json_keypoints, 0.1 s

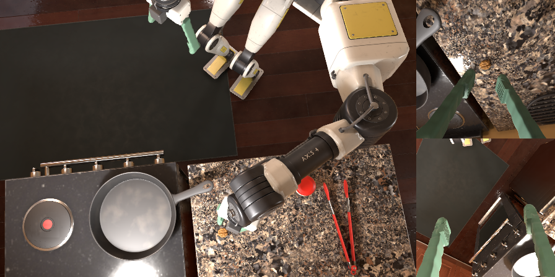R 432 41 1197, 0 0 -100, 0 100 0, 124. L 719 465 1032, 22 4 -97, -23 97 -1, 36. Camera 720 393 2043, -14 -12 -98, -63 78 -1
{"right": {"points": [432.2, 41.5, 1317.5, 432.4, -30.6, 1197.5, 432.6, 113.4, 1197.4]}, "left": {"points": [692.0, 460.5, 1148.9, 712.2, 492.6, 1031.6, 725.3, 437.9, 1032.4]}}

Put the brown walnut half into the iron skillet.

{"right": {"points": [431.9, 41.4, 1317.3, 432.0, -30.6, 1197.3, 432.1, 113.4, 1197.4]}, "left": {"points": [710.7, 459.1, 1147.7, 721.2, 491.0, 1029.1, 735.8, 436.7, 1029.1]}}
